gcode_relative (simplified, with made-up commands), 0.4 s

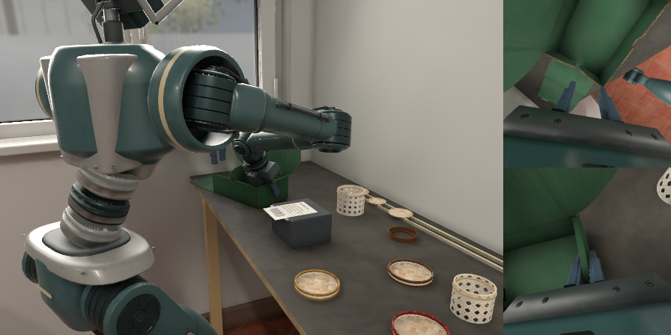R 498 -37 38, 52 -7 -85, -13 -99 0, 10. L 489 186 112, 0 -5 -100, -98 -20 1, 41. Base. Camera -416 -701 454, 74 61 -29, 63 -78 -2

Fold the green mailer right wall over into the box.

T1 G91 G1 X-3.0 Y-6.7 Z0.2 A0.0 B0.2 C-0.5 S6.7
T2 G91 G1 X-8.1 Y14.5 Z2.2 A1.0 B0.0 C15.6 S31.3
